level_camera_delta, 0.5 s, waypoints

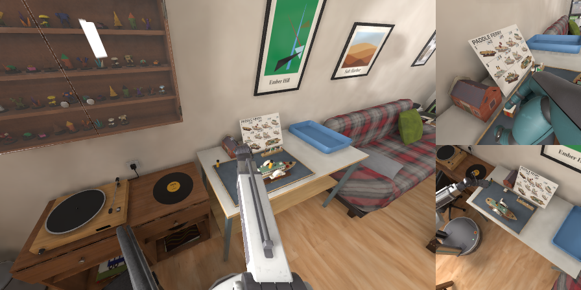R 130 600 773, -40 73 55, 80 -1 59, 14, tips 15 24 122, 15 70 123, 6 37 87, -8 31 78, -18 32 70. Base. Camera 812, 0 58 81, 100 0 0

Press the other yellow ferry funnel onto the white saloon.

R427561524500470501501t500500500i500501500m500499501r500500499l501500500 B500500500
